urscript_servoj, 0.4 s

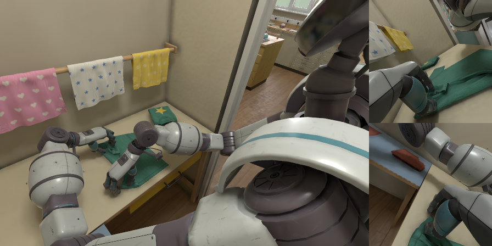R joints 52 13 -54 105 48 -74 -20, 536 197 822, 0 4 -100, 14 99 4, 31, tips 21 32 153, 30 83 154, 6 83 154. L joints 60 31 -34 73 98 -72 -73, 764 129 836, 4 -38 -93, -9 92 -38, 31, tips 21 -32 153, 30 -83 154, 6 -84 154. Torso joints 494. Base. Camera 116 413 1526, 46 -64 -61, -75 -65 12
servoj([0.9133, 0.2201, -0.9361, 1.8266, 0.8363, -1.2982, -0.3479]) # right
rq_move(188) # right
set_thumb([0.021, 0.032, 0.153]) # right
set_index([0.030, 0.083, 0.154]) # right
set_middle([0.006, 0.083, 0.154]) # right
servoj([1.0389, 0.5325, -0.5945, 1.2739, 1.7189, -1.2622, -1.2818]) # left
rq_move(189) # left
set_thumb([0.021, -0.032, 0.153]) # left
set_index([0.030, -0.083, 0.154]) # left
set_middle([0.006, -0.084, 0.154]) # left
set_torso([0.494])
set_base([0.000, 0.000, 0.0000])

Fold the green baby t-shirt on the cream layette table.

servoj([0.9087, 0.2251, -0.9343, 1.8269, 0.8390, -1.2908, -0.3539]) # right
rq_move(208) # right
set_thumb([0.021, 0.037, 0.153]) # right
set_index([0.030, 0.079, 0.154]) # right
set_middle([0.006, 0.078, 0.154]) # right
servoj([1.0406, 0.5291, -0.5962, 1.2755, 1.7152, -1.2598, -1.2772]) # left
rq_move(208) # left
set_thumb([0.021, -0.037, 0.153]) # left
set_index([0.030, -0.079, 0.154]) # left
set_middle([0.006, -0.080, 0.154]) # left
set_base([0.000, 0.000, 0.0001])
